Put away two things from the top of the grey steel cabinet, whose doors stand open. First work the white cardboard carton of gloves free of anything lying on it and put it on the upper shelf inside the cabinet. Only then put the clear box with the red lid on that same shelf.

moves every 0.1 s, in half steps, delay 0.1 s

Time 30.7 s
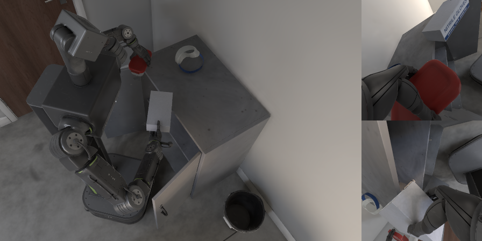C560 R484817426500486599500599514061t513504605i518578605m504578605r490577602l477579590e462766317 L454808526487599506407486535081t516514601i517404600m503408604r489408601l476410584e383750487

R468510475i500487501l501500500 L427496402501506510500e452484400
R484506489504496501500 L467492395501504508500m501506501l501502501e468496410
R494500496 L504492404e483502436
L521492423e492502463
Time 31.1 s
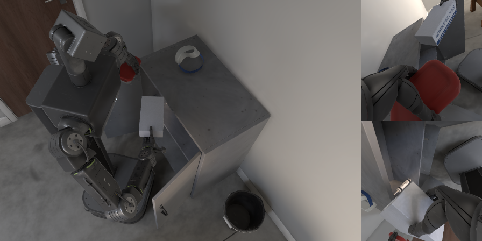C560 R477819420497486599500599514061t512504605i518578605m504578605r490578602l477580590e456767312 L440807511481598508410479537081t515513602i517404600m503408604r489407601l476410584e374747471

L520494453
Rt498518499m500493500l500499500
R498498501504500499500 Lt494484503i500512505r501506502
hold
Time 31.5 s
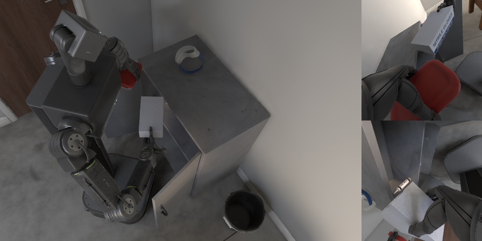C560 R477819420496485599499599515061t512504605i518578605m504578605r490578602l477580590e455767311 L443806501480598509410478538081t515513602i517403599m503408604r489407601l477409584e373747467

hold
hold
hold
R498496501
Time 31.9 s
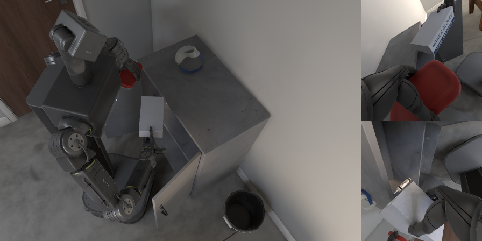C560 R477819420496485599500599515061t513504605i518578605m503578605r490578602l477580590e454768312 L443806501480598508410478538081t513514601i518403600m503408604r489408601l477409584e373747467

Re477516501 Lt498483504i500511504m501505501l500503502
Re453530503
Re433544508
Re422548513
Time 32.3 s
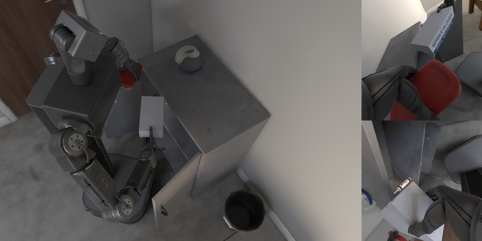C560 R477819420496485599500599515061t513504605i518578605m503578605r490578602l477580590e452769312 L444806501480598508410478538081t513515601i518404600m504408604r489408601l476409584e373747467

Re426546519 Lt499482504i500510504l500504502
hold
hold
hold
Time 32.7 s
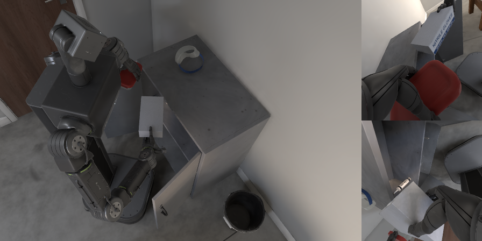C560 R477819420496485599500599515061t513504605i518578605m503578605r490578602l477580590e441776314 L443806501480598508410478538081t514515601i518404600m504409604r489408601l476410584e373747467

hold
R500498500
hold
hold
R498500501 L499502498
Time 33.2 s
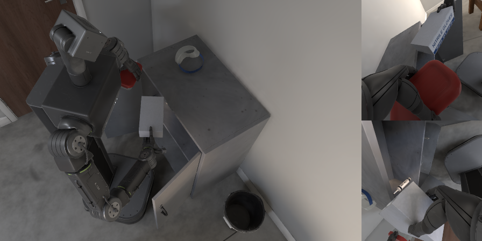C560 R477819420496485599500599515061t513504605i518578605m503578605r490578602l477580590e440777314 L443806501480598508410478538081t515515601i518403600m504409604r489408601l476410584e373747467

R498506501e494512502 L499508498e500510500
R499516498e494522502 L499518498e500518500
R499526498t498518499l499500500e494532500 L499526498e500528500
R499534498e496540499 L499536498e500536500
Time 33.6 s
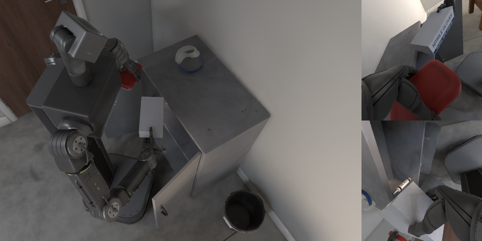C560 R477821420496485599500599515061t513504605i518578605m503578605r490578602l477580590e440778314 L443808501480598508410478538081t515515601i518403600m504409604r489408601l476410584e373748467

R498542501e498548501 L500544500t497483503m500504500r500506502l501503502e500546500
R498552501e498554501 L500552500e500552500
R498560501e497558503 L500560500e501558497
R500562500e495558504 L499562498e501558497
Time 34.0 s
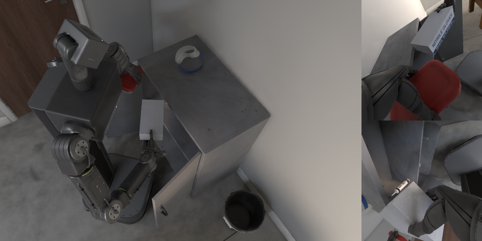C560 R477828420496485599500599515061t513504605i518578605m503578605r490578602l476580590e439785314 L443816501480598508410478538081t515513601i518403600m503408604r489408601l476410584e373755467

R499560498e495558504 L497562499e501558497
R499554498e496556501 L499556498e499554498
R497552499e496556501 L499554498t495484503i499511504r501507502l501505503e500554500
R498552501e498556501 L499552498e500554500
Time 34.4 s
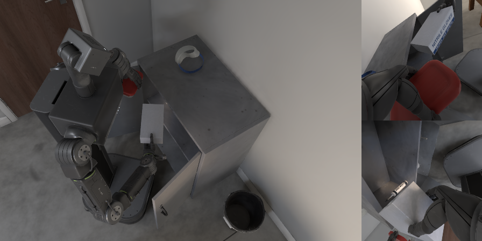C560 R477838420496485599500599515061t513504605i518578605m503578605r490578602l476580590e439794315 L443826501480598508410478538081t515513601i518403600m503408604r489408601l476410584e373765466

R500552500e498556501 L499554498e500554500
R500550500t497518499l501501500e498556501 L500552500e500554500
R500552500e498556501 L500554500e500554500
R498552501e497556499 L500552500e500554500
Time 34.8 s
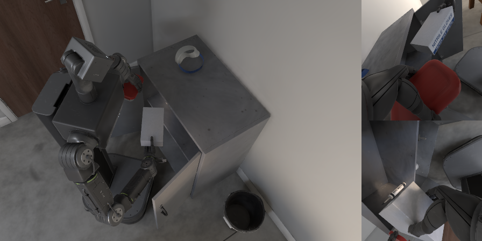C560 R477847420496485599500599515061t513505605i518578605m503579605r490578602l476581590e439803315 L443835501480598508410478538081t515514601i517403600m503408604r489408601l476410584e373774466

R498554501t498518499l500502499e498556501 L499554498e500554500
R499552498e497556499 L499552498t494484503i501510504l501505503e499554498
R499552498e497556499 L499552498e499554498
R499550498e497556499 L499552498e500554500
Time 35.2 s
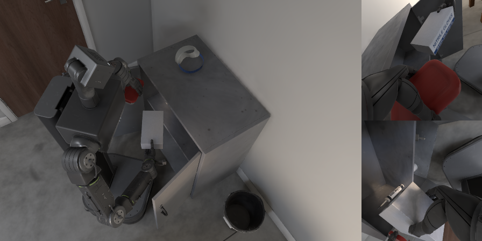C560 R477856420496485599500599515061t512505605i518578605m503579605r490578602l477582589e439812315 L443844501480598508410478538081t515514601i517403600m503408604r489408601l476410584e373783466

R498552501e496558501 L499554498t494484503l501507504e500554500
R498552501t499518499l500501499e496556501 L500554500e500554500
R498552501e496556501 L500554500e500554500
R500550500e498554501 L500552500e500552500
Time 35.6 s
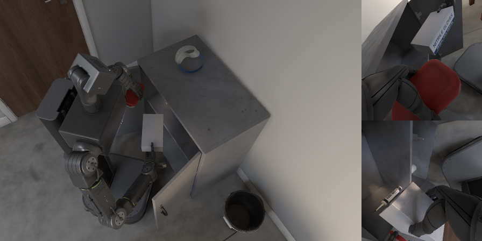C560 R477865420496485599500599515061t512505605i518578605m503579605r490578602l477583588e439821315 L443853501480598508410478538081t515514601i517403600m503408604r489408601l476411585e373792466

R500550500t500518499i499486500l500491504e498554501 L499550498e499552498
R500550500e497554499 L499550498e499552498
R500552500e498556501 L499552498e499554498
R500550500e497556499 L500552500e498554501
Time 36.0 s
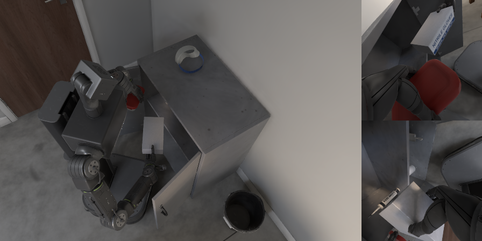C560 R477873420496485599500599515061t513505605i517578605m503579605r490578602l476578591e439830315 L443861501480598508410478538081t515514601i517403600m503408604r489409601l476411585e373800466

R498552501t497518499m501492500l501498500e497556499 L500554500e500554500
R497550499e497556499 L498550501e498552501
R497554499e496556499 L497554499e499554498
R500554500t496518499i500485501l501500500e496556501 L499554498t493484503r500508502l501506503e499554498
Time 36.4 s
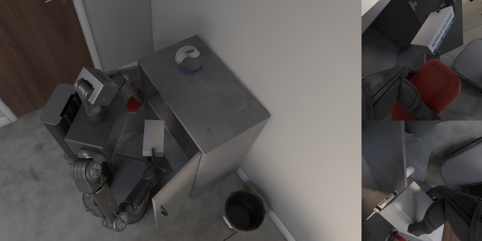C560 R477883420496485599500599515061t514505605i517579605m504579605r490577602l476576591e439839315 L443870501480598508410478538081t515514601i517403600m503408604r489409601l476411585e373809466

R500552500e496556501 L499554498e500554500
R500552500e498556501 L500554500e500554500
R498552501e497556499 L500552500e500554500
R498550501e497556499 L500552500e500554500
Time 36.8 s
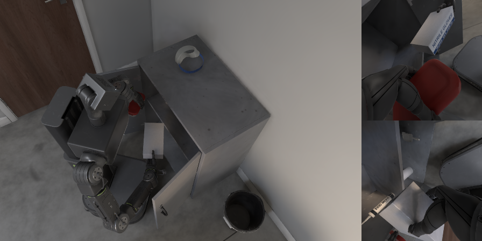C560 R477892420496485599500599515061t513505605i517578605m504579605r490578602l477577591e439847315 L443879501480598508410478538081t515515601i517403600m503408604r489409602l476412585e373818466

R500552500e497556499 L499552498e500554500
R500550500e497556499 L499552498e500554500
R500550500e497556499 L499552498e499554498
R498546501e497554497 L500548500e498552501
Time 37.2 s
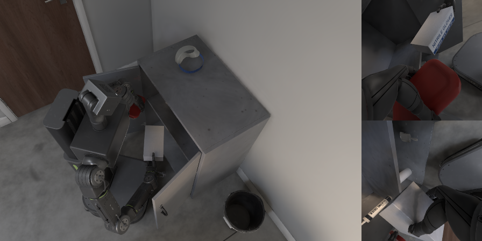C560 R477900420496485599500599515061t513505605i517578605m504579605r490578602l477577591e439856315 L443888501480598508410478538081t515515601i517403600m503408604r489409602l476412585e373827466

R498540501e498552494 L500540500e496548501
R500530500e499542496 L500530500e498538501
R500520500e499528496 L499522498t492484503i501510504r501507502l502504502e498526501
Re497516499
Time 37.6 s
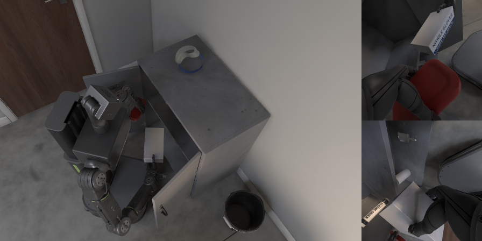C560 R477907420496485599500599515061t513505605i517578605m504579605r490578602l477577591e439865314 L443895501480598508410478538081t515515601i517403600m503408604r489409602l476412585e373835467

hold
hold
hold
hold
Re521486493
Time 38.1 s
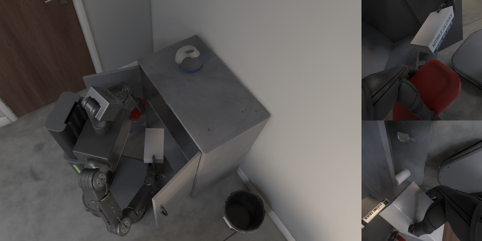C560 R477908420496485599500599515061t513505605i517578605m504579605r490578602l477577591e440867314 L443896501480598508410478538081t514515601i518404600m504408604r489409602l477412585e373837467

R498498501i501486500m500492500r501494501l499499501e552468485
Re576452483
Re584446487 Lr500508502l500505503
Rr500496500l501502499e580446494
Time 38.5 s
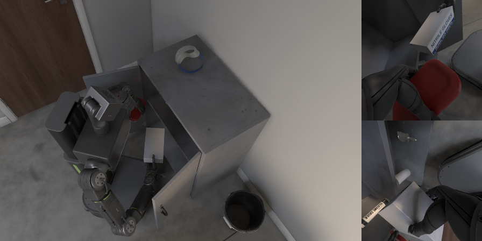C560 R477908421496484599500599516061t513505605i518578605m504578605r490578602l476579590e446863312 L443896501480598508410478538081t514515601i518404600m504408604r489409602l477412585e373837467

Re570452500
Re556460504 Lt494483503l501504502
Re544470506
hold
